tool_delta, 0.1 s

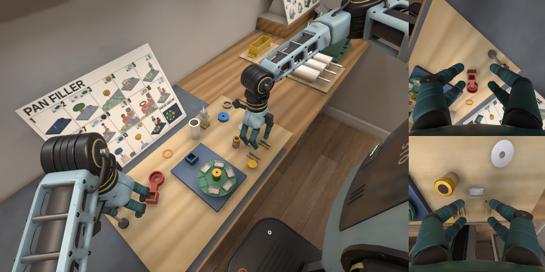R 158 552 409, 14 98 -14, 71 0 71, 41, tips 19 -28 131, 19 29 131, -19 28 131, -19 -28 131. L -198 473 160, 1 100 0, -100 1 6, 43, tips 18 30 131, 19 -29 131, -19 -29 131, -19 29 131. Base. Camera 608, -3 79 61, 100 3 0

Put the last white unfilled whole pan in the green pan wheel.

R502500504500500499501t500500500i500500500m500500500r500500500 L500500500500500500501t500500500i500500500m500500500r500500500 B500500500
